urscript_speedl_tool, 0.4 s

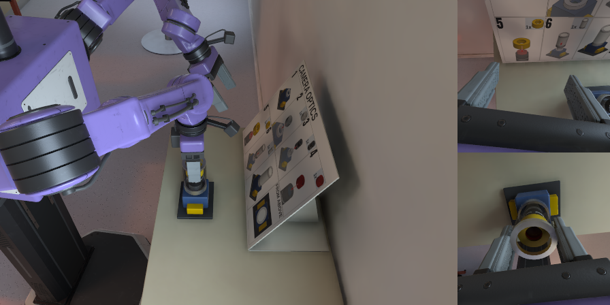R -65 619 578, 0 100 0, 6 0 -100, 56. L 7 554 780, 52 85 -11, -21 0 -98, 94. Camera 749, 2 70 71, 100 -3 0

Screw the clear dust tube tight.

speedl(in_tool([0.001, -0.001, 0.000, -0.01, 0.00, 2.08]), a=5) # right
rq_move(123) # right
speedl(in_tool([0.000, 0.000, 0.000, 0.00, 0.00, 0.00]), a=5) # left
rq_move(1) # left
